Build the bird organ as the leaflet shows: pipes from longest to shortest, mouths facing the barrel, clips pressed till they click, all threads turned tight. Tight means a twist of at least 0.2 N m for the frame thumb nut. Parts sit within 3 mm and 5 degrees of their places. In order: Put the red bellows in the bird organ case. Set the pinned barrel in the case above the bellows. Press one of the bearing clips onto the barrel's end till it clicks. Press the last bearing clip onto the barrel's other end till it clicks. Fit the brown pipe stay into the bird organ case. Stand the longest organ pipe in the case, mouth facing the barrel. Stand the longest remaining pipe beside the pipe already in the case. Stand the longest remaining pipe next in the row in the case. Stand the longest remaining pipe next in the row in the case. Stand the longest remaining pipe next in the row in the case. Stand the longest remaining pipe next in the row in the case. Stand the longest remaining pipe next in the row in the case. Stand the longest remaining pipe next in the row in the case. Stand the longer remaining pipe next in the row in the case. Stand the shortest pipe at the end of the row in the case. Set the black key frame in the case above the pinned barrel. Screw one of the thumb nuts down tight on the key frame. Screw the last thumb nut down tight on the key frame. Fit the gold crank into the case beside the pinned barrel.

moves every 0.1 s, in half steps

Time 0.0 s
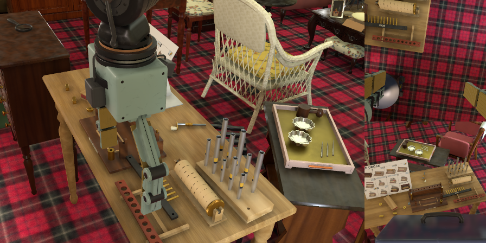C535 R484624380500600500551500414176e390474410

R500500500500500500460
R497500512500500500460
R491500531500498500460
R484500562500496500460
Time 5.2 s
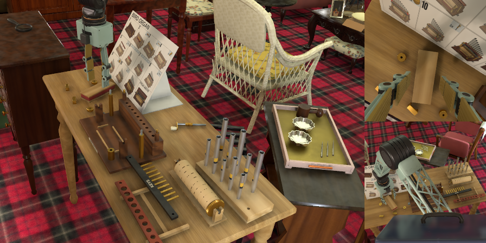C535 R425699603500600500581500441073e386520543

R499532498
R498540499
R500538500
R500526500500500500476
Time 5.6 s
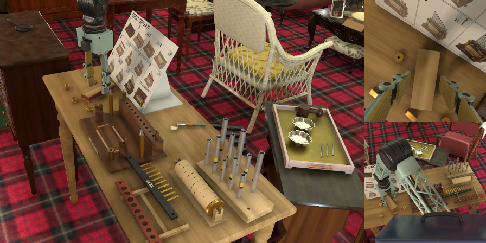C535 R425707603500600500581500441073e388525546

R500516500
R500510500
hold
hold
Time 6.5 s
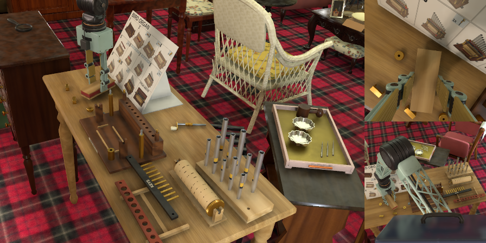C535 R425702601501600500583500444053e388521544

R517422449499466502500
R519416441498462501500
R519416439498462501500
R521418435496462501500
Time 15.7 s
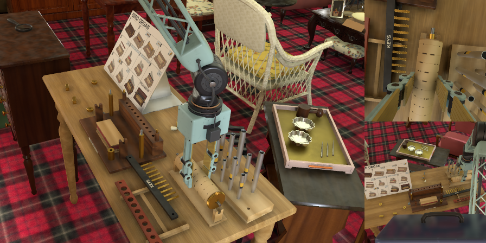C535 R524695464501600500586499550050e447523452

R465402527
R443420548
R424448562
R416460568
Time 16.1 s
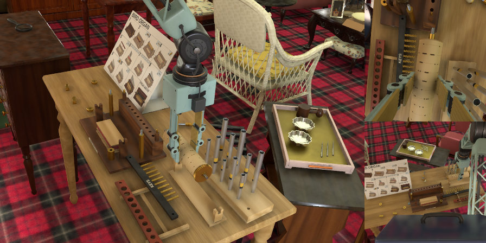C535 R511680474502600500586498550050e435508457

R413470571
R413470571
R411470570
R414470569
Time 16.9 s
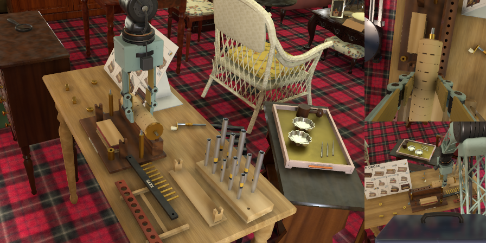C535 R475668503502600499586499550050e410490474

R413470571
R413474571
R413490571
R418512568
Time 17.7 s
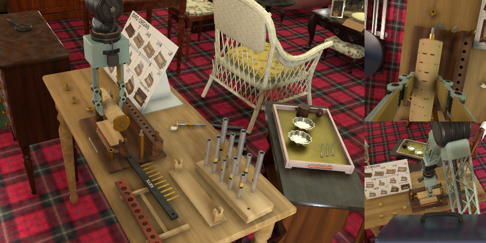C535 R450682523500600499586500551050e402492492

R502568499
R501542498
R498516499
hold
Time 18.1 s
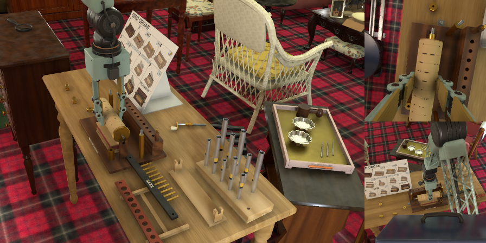C535 R450689523500600500587499550050e408498495

R500500500
hold
hold
R500502500
R500506500500498500500
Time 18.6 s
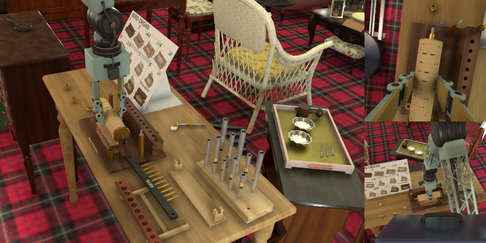C535 R450690523500600500587500550050e408498495

R500510500
R500510500
R500508500
R500508500
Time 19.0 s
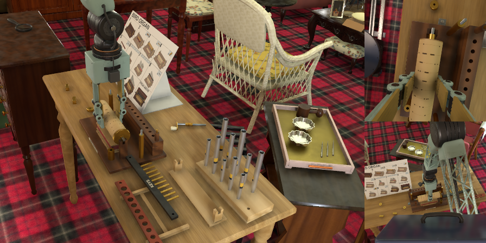C535 R450692523500600500586500550050e410500496

R500510500
R500510500
R500510500
R500508500
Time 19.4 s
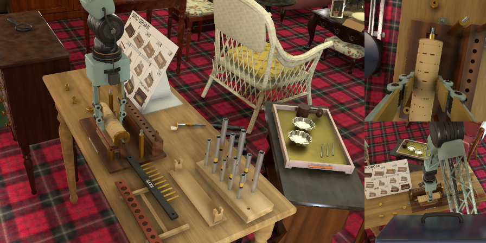C535 R450694523500600500586500550050e411502497

R500508500
R500506500
hold
R500498500
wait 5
R500500500500500500514
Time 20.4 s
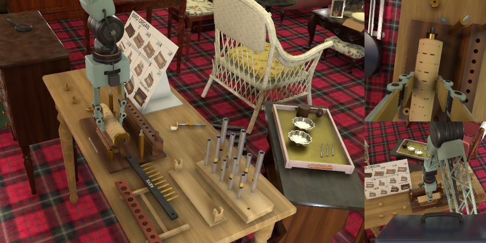C535 R450695523500600500586500550050e412502497

hold
hold
hold
hold
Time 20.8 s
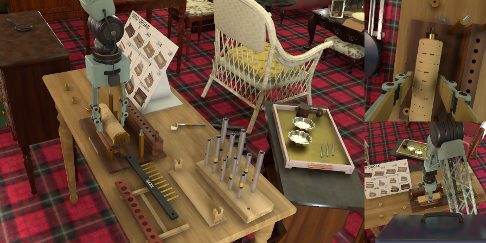C535 R450695523500600500586500550065e412502497

hold
hold
R500486500
R500464500
R499430502
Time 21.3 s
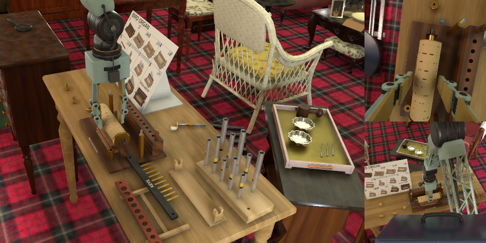C535 R450690523500600500586500550065e410500496

R499408504500500500482
R489414516498496499500
R477442531498488501500
R465482550498478501500
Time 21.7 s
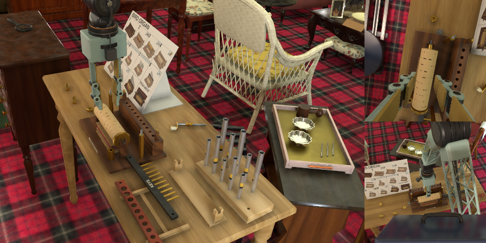C535 R447675528501600500584499555047e398490492

R457508563499468502500
R448522574499464502500
R443528584501462502500
R439530589502460501500
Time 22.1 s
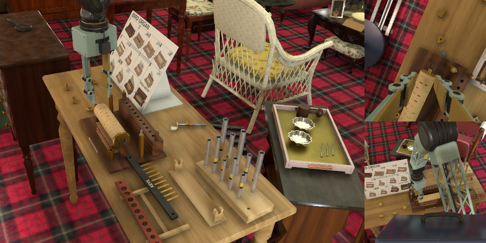C535 R436680543500600499566501575047e394492503

R439530589502460501500
R437530588502460501500
R437532588504460501500
R440530587504460501500
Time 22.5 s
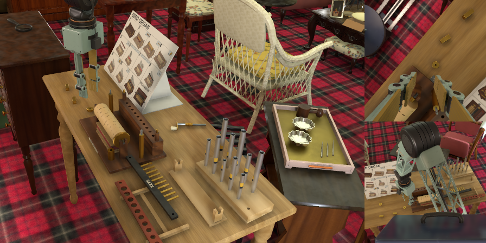C535 R423686562501600498542501591047e387497517

R440530587503460503500
R437530588503460503500
R439532589503462503500
R439532589504460501500
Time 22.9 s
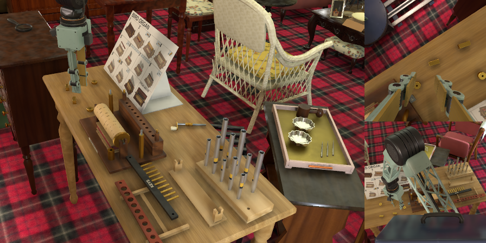C535 R411692580501600498515502599047e380504531

R439530589504460501500
R438530586504460501500
R440530587503462503500
R443530584503464503500
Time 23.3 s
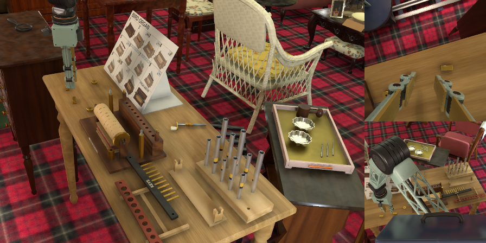C535 R398698598501600498486502599047e372512544

R446526578506466502500
R458522559506474502500
R474514538504482501500
R488508520
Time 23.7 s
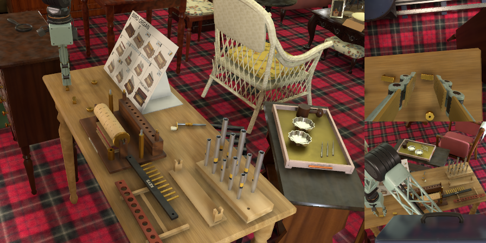C535 R391702609501600499469502595047e366517552

R496502507
R500498500503500503500
hold
hold
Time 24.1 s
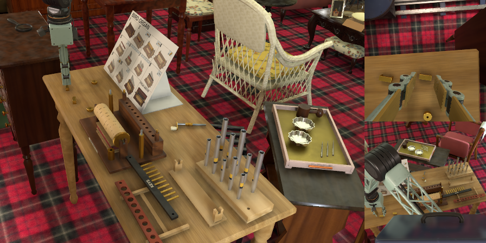C535 R390702609500600500469500595047e366518552

R500510500
R502518501
R502530501
R500534500
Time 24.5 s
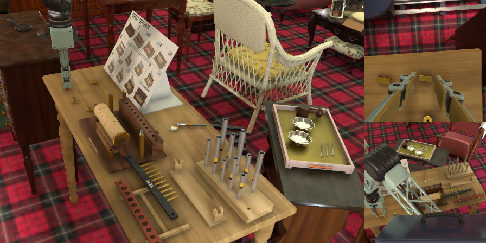C535 R391706609500600500469500595047e367520553

R500530500
R500520500501500498474
R500508500
R500506500
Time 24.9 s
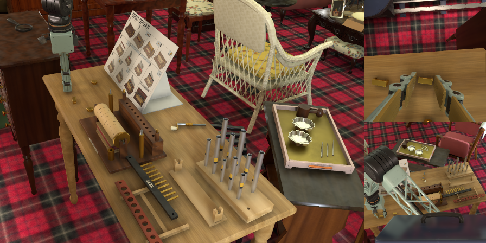C535 R391710609500600500469500595040e368523556

R500504500
hold
hold
R501484498
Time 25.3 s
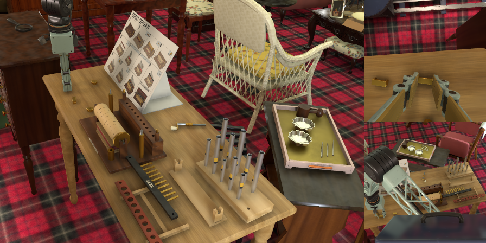C535 R391710609500600500469500595034e368523556

R507466491500504500500
R524456467500520500500
R544460442499538502500
R557464423499550502500
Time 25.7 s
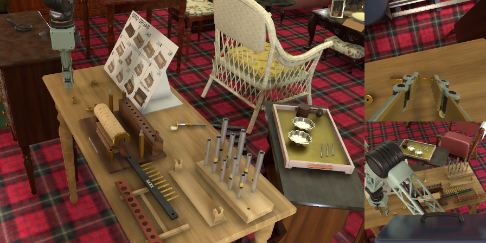C535 R397702601500600501487499599034e370516549

R563462416499554502500
R565464412498556501500
R565466412496556501500
R565466412496556499500
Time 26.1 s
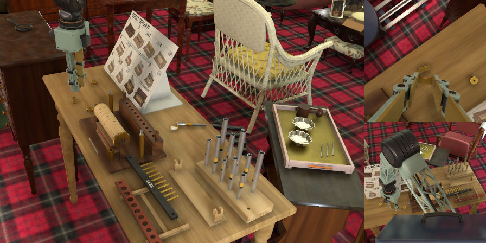C535 R410695583499600502527498596034e379507535

R566466413494554498500
R564464414496554499500
R563466416496556501500
R558470421496558499500
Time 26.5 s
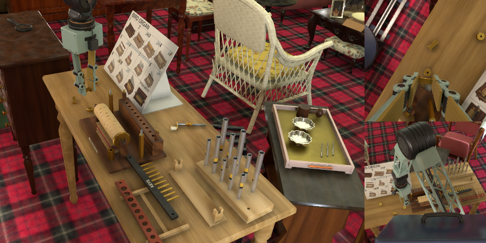C535 R423688565499600502563499578034e387500522

R554476428496556499500
R551486431496546499500
R550498433496534499500
R540506449496524499500
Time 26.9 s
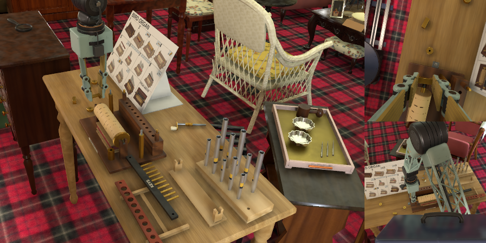C535 R434685551499600501584500555034e393497511

R526506468496518499500
R510504486
hold
hold
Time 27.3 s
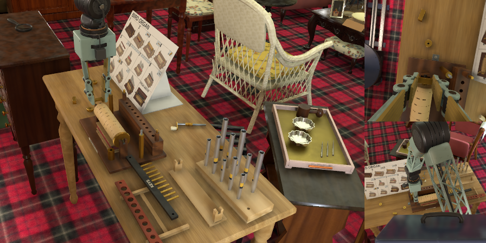C535 R436686548500600500586500550034e396498510

R500500500
R500502500
R500508500
R500514500
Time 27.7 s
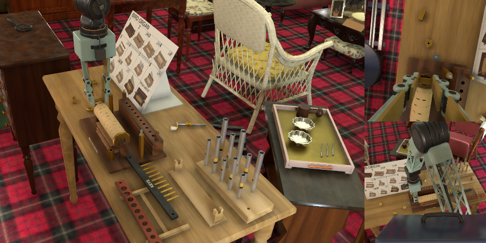C535 R436687548500600500586500550034e396498510

R500520500
R500520500
R502518501
R500518500
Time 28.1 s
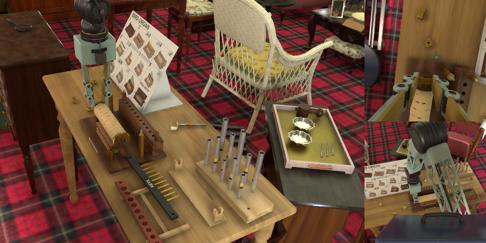C535 R436690548500600500586500550034e398500512

R500522500
R500524500
R500526500
R500524500
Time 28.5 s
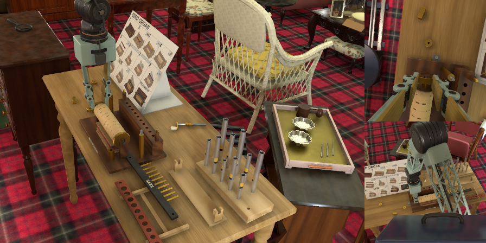C535 R436691548500600500586500550034e398501512

R500518500
R500510500
R500504500
R502498501
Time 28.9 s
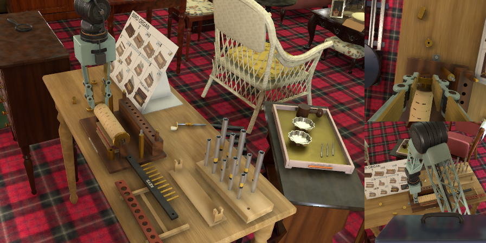C535 R436691548500600500586500550034e398501512

R502496501
hold
hold
R500500500
